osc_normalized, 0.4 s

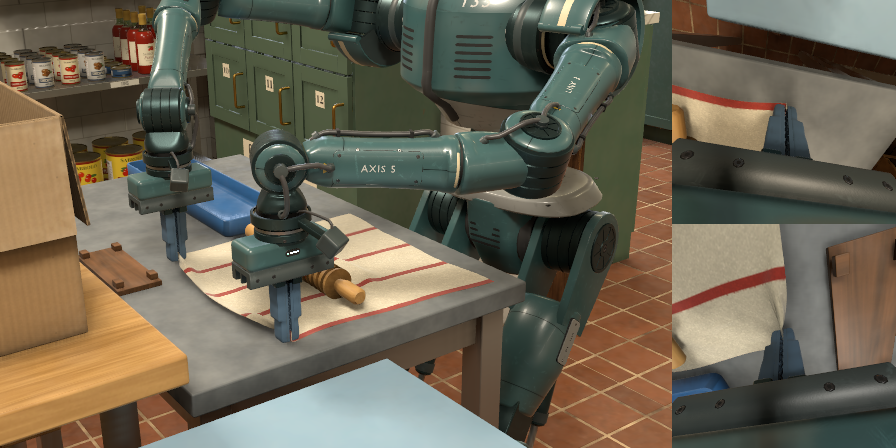R 531 -156 13, 0 0 -100, 98 -20 0, 2. L 586 152 13, 0 1 -100, 98 -20 0, 2. Base. Camera 1234 925 517, -65 -68 -35, -72 69 -2

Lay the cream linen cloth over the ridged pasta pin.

[-0.020, 0.002, 0.035, 0.000, 0.000, 0.000, 1.00, -0.014, 0.004, 0.044, 0.000, 0.000, 0.000, 1.00, 0.000, 0.000, 0.000]
